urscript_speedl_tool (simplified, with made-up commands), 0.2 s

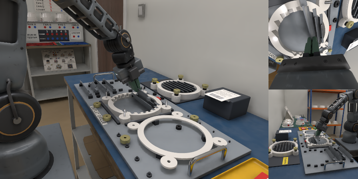R 13 240 669, 36 91 19, 81 -40 43, 2. Base. Camera 1129, 1 35 94, 100 -3 0

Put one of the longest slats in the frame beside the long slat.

speedl(in_tool([-0.044, -0.044, 0.060, 0.00, 0.00, 0.00]), a=5)
rq_move(255)
set_base([0.000, 0.000, 0.00])
